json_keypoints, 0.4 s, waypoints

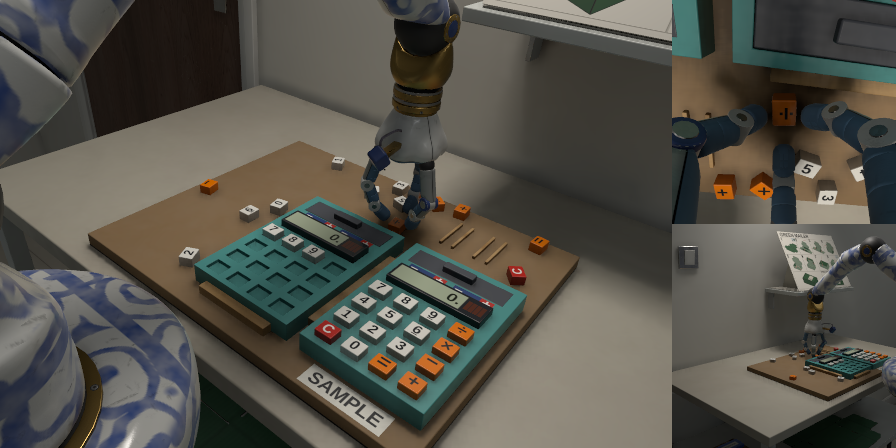R 596 7 845, -1 0 -100, 39 92 -1, 29, tips 0 -23 147, 20 11 147, -20 11 147. Base. Camera 17 -328 1252, 66 51 -55, 64 -77 5
{"arm": {"points": [597.2, 7.8, 965.4, 586.3, -15.5, 845.6, 605.3, 30.0, 845.2], "thumb": [0.0, -22.6, 146.8], "index": [19.9, 11.4, 146.9], "middle": [-19.5, 11.0, 146.9]}, "base": [0.0, 0.0, 0.000]}

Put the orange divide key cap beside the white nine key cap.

{"arm": {"points": [596.7, 8.3, 959.0, 586.8, -14.0, 839.1, 604.7, 29.5, 838.8], "thumb": [0.0, -21.1, 146.7], "index": [17.4, 9.9, 147.0], "middle": [-17.1, 9.5, 146.9]}, "base": [-0.1, 0.1, 0.000]}
